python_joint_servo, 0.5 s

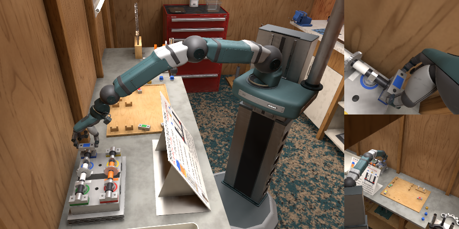R joints 30 71 49 22 13, 745 -368 145, 8 10 -99, 77 -64 0, 37, tips 15 12 125, 16 82 125, 7 44 63. Torso joints 759. Base. Camera 1075 394 846, -60 -55 -58, -69 73 2
arm.servo_j([0.522, 1.240, 0.860, 0.386, 0.218])
arm.gripper.move(0.037)
arm.move_thumb(0.015, 0.012, 0.125)
arm.move_index(0.016, 0.082, 0.125)
arm.move_middle(0.007, 0.044, 0.063)
torso.move(0.759)
base.move(0.000, 0.000, 0.000)

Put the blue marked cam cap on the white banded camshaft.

arm.servo_j([0.524, 1.280, 0.832, 0.374, 0.216])
arm.gripper.move(0.021)
arm.move_thumb(0.016, 0.019, 0.123)
arm.move_index(0.016, 0.075, 0.125)
